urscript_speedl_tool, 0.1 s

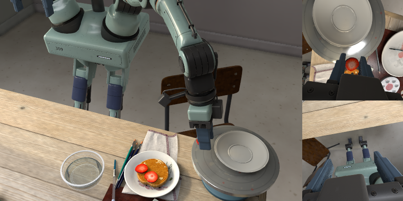R -342 386 838, 0 100 0, -95 0 31, 94. L 142 582 506, 19 97 -16, -30 -10 -95, 32. Camera 746, 0 66 75, 100 0 0

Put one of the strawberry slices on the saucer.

speedl(in_tool([0.000, 0.000, 0.000, 0.00, 0.00, 0.00]), a=5) # right
rq_move(0) # right
speedl(in_tool([0.140, -0.053, 0.064, -0.11, 0.09, 0.16]), a=5) # left
rq_move(170) # left
